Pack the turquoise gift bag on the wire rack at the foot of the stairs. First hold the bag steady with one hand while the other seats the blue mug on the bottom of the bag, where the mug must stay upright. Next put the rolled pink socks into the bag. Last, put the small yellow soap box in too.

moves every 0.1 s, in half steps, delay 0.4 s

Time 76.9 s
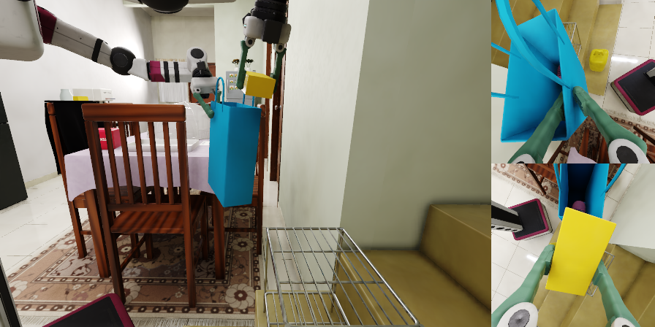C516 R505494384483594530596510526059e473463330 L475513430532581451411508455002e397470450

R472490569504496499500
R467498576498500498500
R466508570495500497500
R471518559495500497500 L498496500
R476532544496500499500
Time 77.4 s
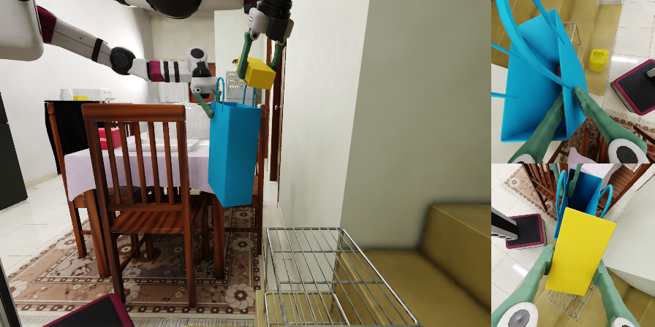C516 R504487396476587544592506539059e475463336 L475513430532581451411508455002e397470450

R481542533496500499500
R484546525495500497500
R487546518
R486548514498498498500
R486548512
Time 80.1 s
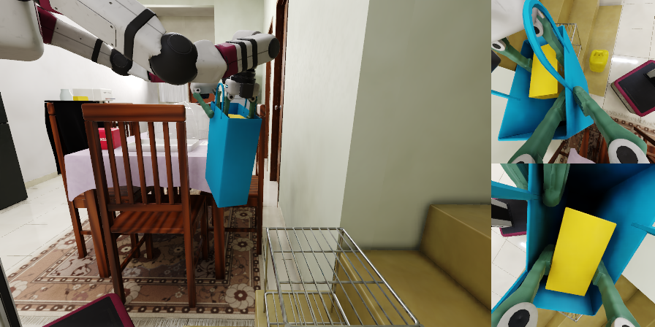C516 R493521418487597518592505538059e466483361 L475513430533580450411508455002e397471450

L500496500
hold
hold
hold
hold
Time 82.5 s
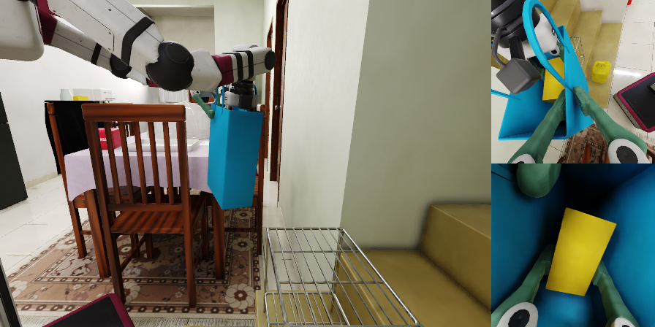C516 R493530417490599511592505539059e464487363 L475512429537572441412507452002e395473451

R500500498
hold
hold
R498498500500500500510
R498498498500500500505
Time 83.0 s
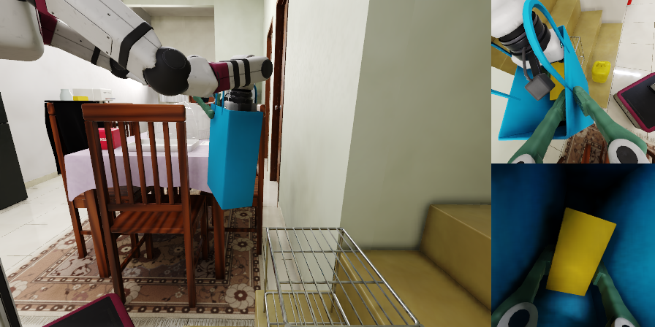C516 R493535416492599506592505538059e462488364 L475512429537572441412507453002e395473451

hold
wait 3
R500494502502500500500
R498488502 L498496500498502498500
R497476507504500501500
R497464509504500501500
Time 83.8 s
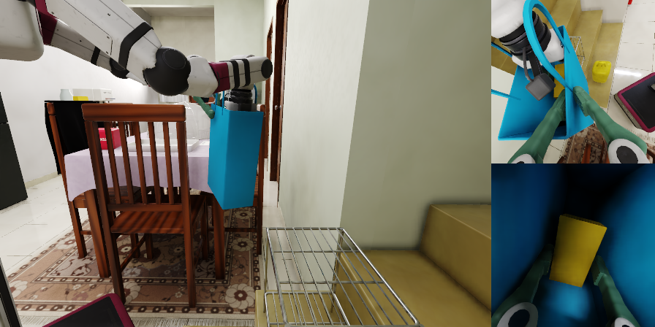C516 R493535416492599506592505539063e462488364 L475512429538572442412507452002e395473451

R499458508504500501490 L496496499
R499460504506500501465
R498464502509500503500
R500466500511502504500
R500464498515502508500
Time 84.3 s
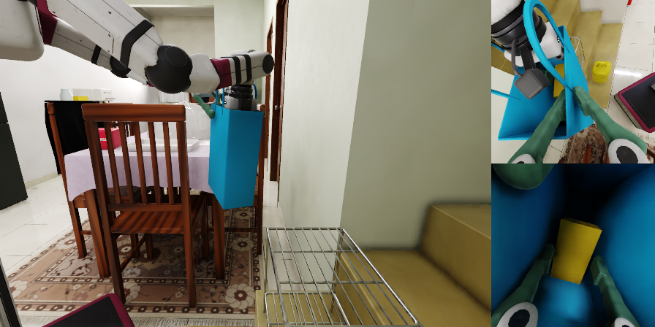C516 R493531417491599508592505539063e463487364 L476512429538571441412507453002e396472451

R502460498520500509500
R503452493522500511500
R504442489524502511500
R509434482522502509500
R512428472517500507500
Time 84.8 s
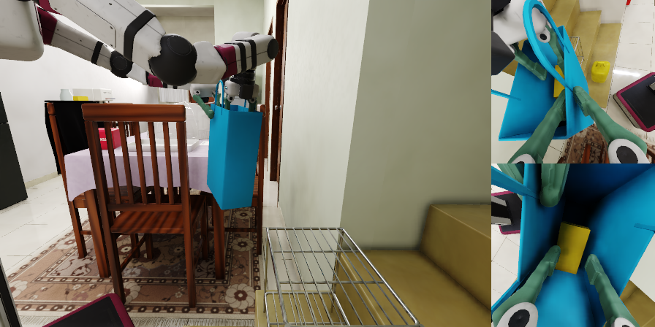C516 R493521418488598518592505538040e467484361 L475513429537572441412506453002e396472451

R516432459513500506500
R522444446511500504500
R515462441506500501497
R498482446504502497500
R474496460503504491500
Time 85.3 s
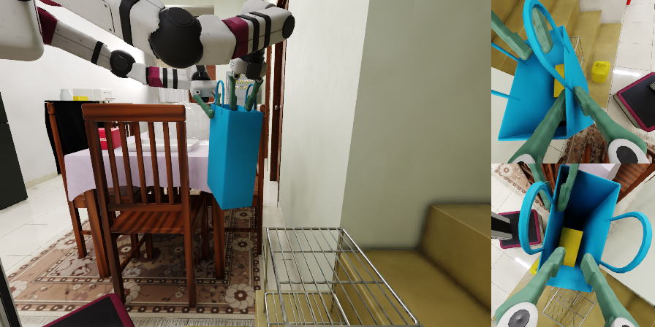C516 R496502412479590538592505539028e473474348 L475512429537572441412507453002e396472451

R450508475502504488500
R443512486500502490500
R452510493501502494500
R471506496
hold
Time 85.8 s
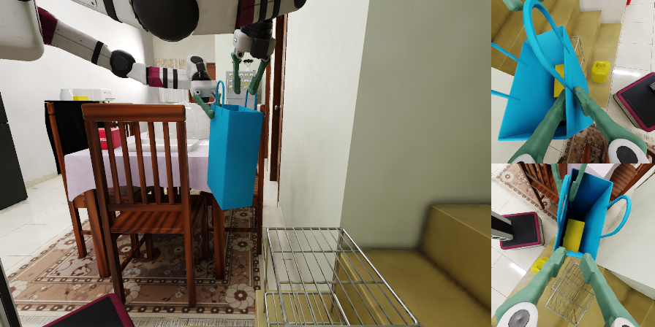C516 R497496400482589543593501537025e472470334 L475513428537572441412507453002e396472451

R498500500
hold
hold
R495506505
R494514513
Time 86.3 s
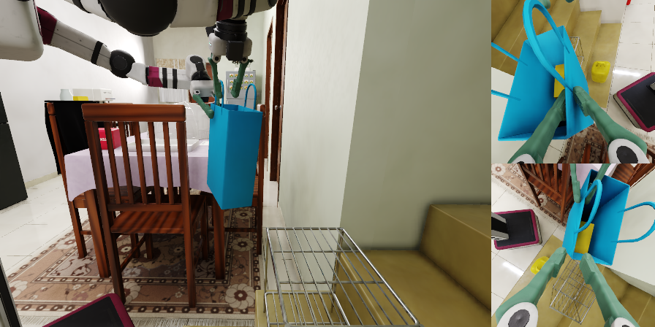C516 R487498398488589544593495535025e468471325 L475512429537572441412507453002e396472451

R493526521
R492536526500500502500
R491542524
R491544520
R492542513
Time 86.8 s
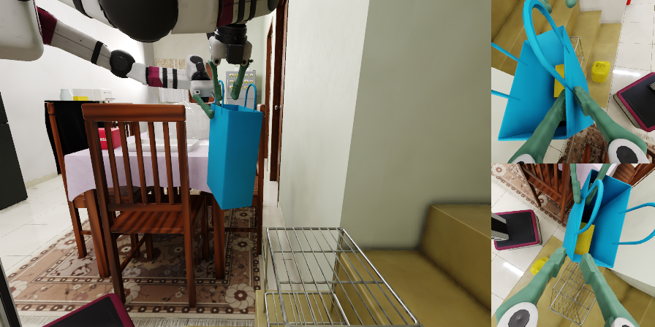C516 R487500399488589544593496536025e468473327 L475512428537572441412507453002e396472451

R495538509
R497528505
R496518503
R496508503
hold
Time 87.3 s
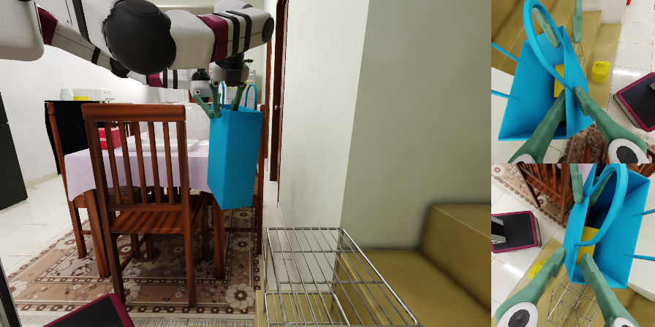C516 R485511405487589544593497536025e464483333 L475512429537572441412507453002e396472451

hold
R498498498500500500475
hold
hold
hold
hold
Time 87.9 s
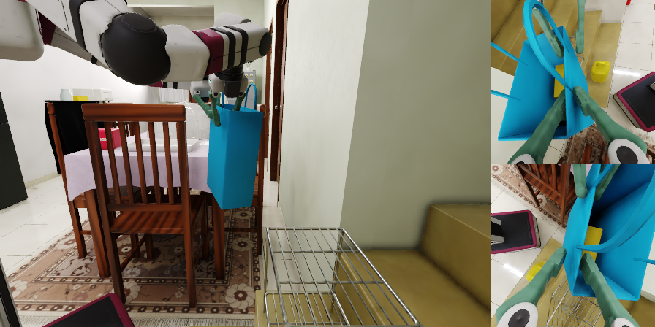C516 R485516406487589544593497536025e462486334 L475512429537572441412507453002e396472451

hold
hold
hold
hold
hold
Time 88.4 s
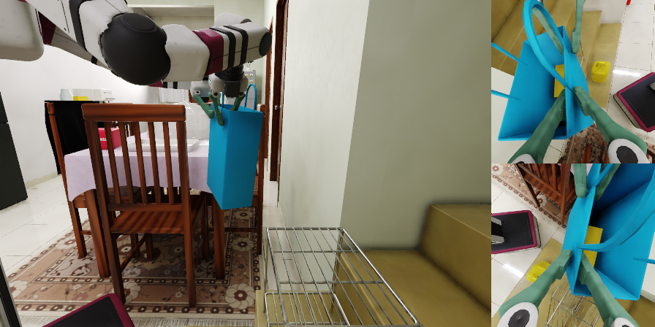C516 R485516406486589544593497536003e462486334 L475512429537572441412507453002e396472451

R498498500 L498496500497500496518
hold
hold
hold
hold
hold
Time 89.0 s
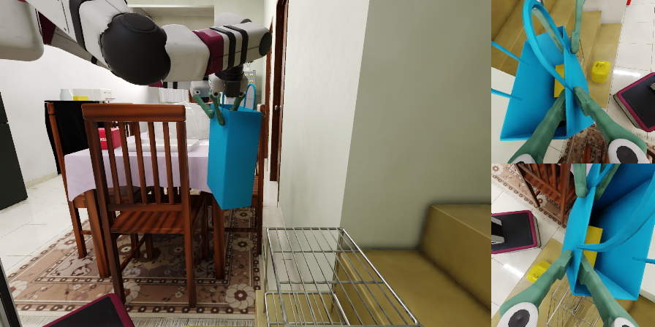C516 R485516406486589543593497536002e462486334 L475512429537572441412507453002e395473451

L498500500500500500500
hold
L498494500
L498486500
L496472503
